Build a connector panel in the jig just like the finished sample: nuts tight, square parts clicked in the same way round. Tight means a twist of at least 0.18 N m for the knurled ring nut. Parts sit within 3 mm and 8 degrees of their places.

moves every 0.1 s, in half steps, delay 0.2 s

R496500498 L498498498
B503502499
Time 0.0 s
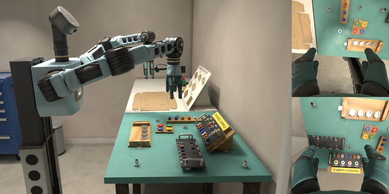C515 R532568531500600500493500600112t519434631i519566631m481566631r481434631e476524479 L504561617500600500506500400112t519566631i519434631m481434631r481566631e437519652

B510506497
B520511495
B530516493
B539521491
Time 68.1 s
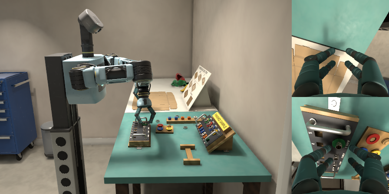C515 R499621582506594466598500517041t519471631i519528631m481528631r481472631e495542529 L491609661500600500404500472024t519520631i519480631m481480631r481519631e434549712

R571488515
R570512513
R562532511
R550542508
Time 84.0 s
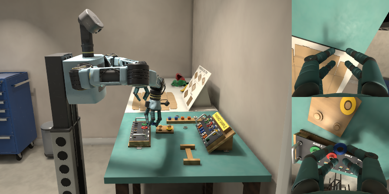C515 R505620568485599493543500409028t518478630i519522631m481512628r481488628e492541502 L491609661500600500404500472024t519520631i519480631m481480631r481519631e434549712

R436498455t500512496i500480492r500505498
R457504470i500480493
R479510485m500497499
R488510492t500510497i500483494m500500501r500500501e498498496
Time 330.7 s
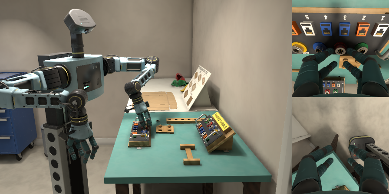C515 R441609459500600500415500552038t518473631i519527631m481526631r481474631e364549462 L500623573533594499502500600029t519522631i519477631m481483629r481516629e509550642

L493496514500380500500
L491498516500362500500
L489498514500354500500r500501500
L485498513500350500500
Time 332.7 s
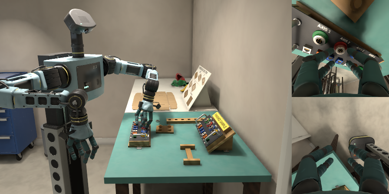C515 R441609460500600500415500552038t518473631i519527631m481526631r481474631e364548462 L493622571475595481560500420030t519523631i519477631m481477631r481523631e503563658

L514502499498348502500
L514504501498354500500t500495500i500505500m500504500r500495500
L512502503498366500500
L508500502496396500500t500495500i500505500m500505500
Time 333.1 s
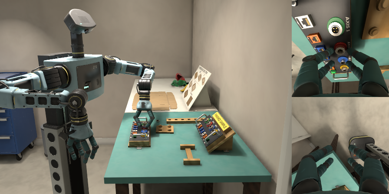C515 R441609460500600500415500552038t518473631i519527631m481526631r481474631e364549462 L496622569498595468600500492030t519523631i519477631m481477631r481523631e500563663

L506500504498436500500t499500500i500501500m500501500r500499500
L500500502498488500500t500495498i500509497m500508497r500492497e502496498
L496500500500542500500t500489496i500517493m500515494r500484494
L490500500500586500500t500485494i500522490m500520491r500479491
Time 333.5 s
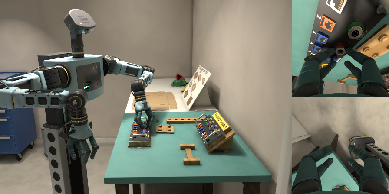C515 R441609459500600500415500552038t518473631i519527631m481526631r481474631e364549462 L498622570517595472585500552023t519519631i519480631m481482631r481518631e500567661

L488500499500618500500i500521491m500515493r500485493
L484498501500634500500t500485495i500523491m500510496r500490496
L484498503500642500500
L484498507498646500500t500486495
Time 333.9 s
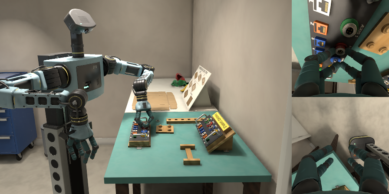C515 R441609459500600500415500552038t518473631i519527631m481526631r481474631e364548462 L497623569506595469598500519019t519517630i519482630m481494626r481506626e500564663

L486498509498646500500i500522491m500508496r500492496
L487498513498648500500t500488496i500519492m500506497r500494497e520496455
L489498516500648500500t500489496i500518493m500505498r500496498e524494443
L493500518500648500500t500490497i500516494m500503499r500497499e525492433
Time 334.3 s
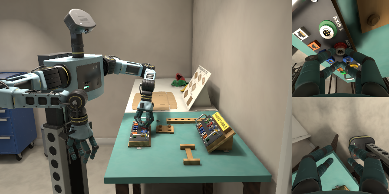C515 R441609459500600500415500552038t518473631i519527631m481526631r481474631e364548462 L494623570482595474582500443019t519517630i519482631m481494627r481506627e502563660

L495500518500646500500i500515494r500498499e521498431
L499498518500646500500t500491497i500514495m500502499e519496429
L501498518500646500500r500498499e515496431
L505500518500648500500i500513495m500501499r500499499e513492432
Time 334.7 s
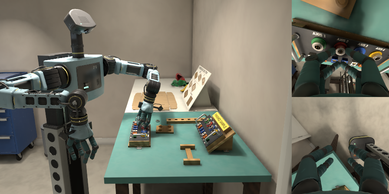C515 R441609459500600500415500552038t518473631i519527631m481526631r481474631e364549462 L492623572468595496513500401019t519518631i519482631m481493627r481506627e505562651

L507500516502648500500t500491497e511488438
L509500514502646500500
L514498511502646500500
L514498509500646500500t500490497i500515495m500503499r500497499
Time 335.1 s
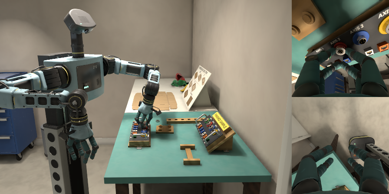C515 R441609459500600500415500552038t518473631i519527631m481526631r481474631e364548462 L493623575475595520435500424019t519518631i519483631m481493627r481507627e508561640

L516500505500646500500t500489496i500516494m500504498r500496498
L514500503500646500500
L514500499500646498500m500504499
L514498495502646498500
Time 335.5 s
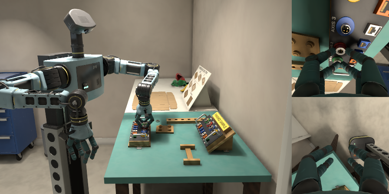C515 R441609459500600500415500552038t518473631i519527631m481526631r481474631e364549462 L496623577499595532400500496019t519518631i519482631m481493627r481507627e509558634

L512498493502646498500
L510500490502646500500
L506500488502646500500
L504498488500640500500t500495498i500508497m500502499r500498499
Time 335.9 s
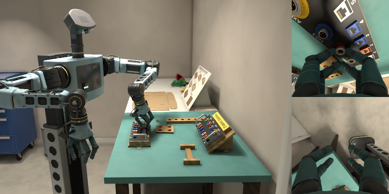C515 R441609459500600500415500552038t518473631i519527631m481526631r481474631e364549462 L499623576523595523429501570019t519518630i519482631m481494627r481506627e509554634

L501498488500630500500t500501500i500501500m500499500r500499500
L498498492500602500500t500502500i500498500m500498500r500502500
L498498496500562500500t500504500i500496500m500496500r500504500
Lt500504500i500496500m500496500r500505500
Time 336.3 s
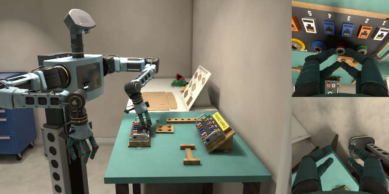C515 R441609459500600500415500552038t518473631i519527631m481526631r481474631e364549462 L500623573533595500501500600020t519518630i519482631m481493627r481507627e509550642

Lt500502500
L498500502500502500500m500492502r500507502
Lm500491503r500508503
L500500502500494500500t499501501m500491503r500509503
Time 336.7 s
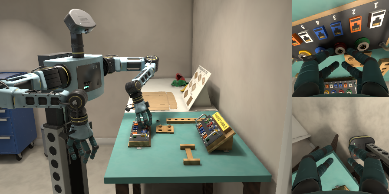C515 R441609459500600500415500552038t518473631i519527631m481526631r481474631e364549462 L500623572531595491527500596028t519522630i519478631m481489627r481511627e508548646

L500496506500466500500m500493502r500507502
L500494510500430500500
L499494514500396500500m500497501r500503501
L497496516500372500500
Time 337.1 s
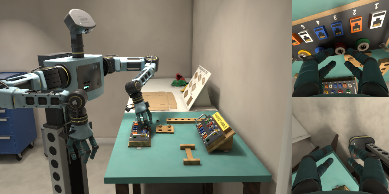C515 R441609459500600500415500552038t518473631i519527631m481526631r481474631e364549462 L500623572532595492523500597030t519523631i519477631m481480630r481520630e508549645

L493498516500360500500e502522446
L489498516500356498500m500499500
L487498513500354498500r500501500
L486498511500354498500
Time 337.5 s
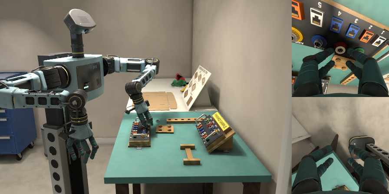C515 R441609459500600500415500552038t518473631i519527631m481526631r481474631e364549462 L500622574529595513459500591030t518523631i519477631m481478631r481522631e509552637

L484500509500354500500
L484500507500354500500
L484500503500354500500
L484500501500354500500
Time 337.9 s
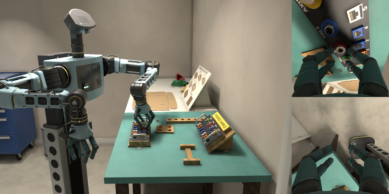C515 R441609459500600500415500552038t518473631i519527631m481526631r481474631e364548462 L497622576511595531405500532030t518523631i519477631m481477631r481523631e509556633

L486500497500354500500
L486500495500354500500
L488500492500354500500e494508552
L490498490500354500500
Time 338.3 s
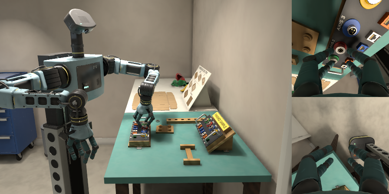C515 R441609459500600500415500552038t518473631i519527631m481526631r481474631e364548462 L494622576485595528412500452030t518523631i519477631m481477631r481523631e508560637

L495498488500354500500
L497498488498354500500
L501500488498354500500
L503500488498354502500
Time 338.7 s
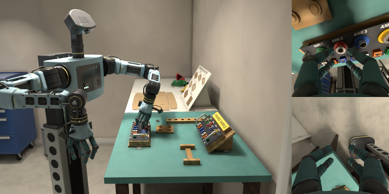C515 R441609459500600500415500552038t518473631i519527631m481526631r481474631e364549462 L492622574469595508475500403030t518523631i519477631m481477631r481523631e507562646

L506498488498352502500
L508498490498352502500
L510498492498354502500
L512500495498354502500
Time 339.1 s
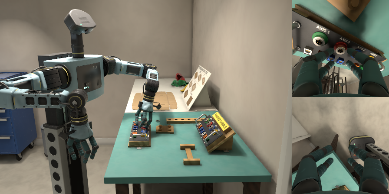C515 R441609460500600500415500552038t518473631i519527631m481526631r481474631e364549462 L493622571474595482555500416030t518523631i519477631m481477631r481523631e503562657

L512502497498354502500e491502516
L514504499498356500500t500494500i500506500m500505500r500495500
L512504503498364500500
L510502504498380500500t500494500m500505500
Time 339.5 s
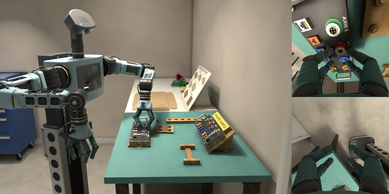C515 R441609460500600500415500552038t518473631i519527631m481526631r481474631e364549462 L496622569495595469599500484030t518523631i519477631m481477631r481523631e500563663

L508500504498418500500t500499500i500502500m500502500
L504500502498460500500t500494497i500510496m500508497r500493497
L498500500498516500500t500489495i500517493m500514494r500486494
L492500500500564500500i500517493m500514494
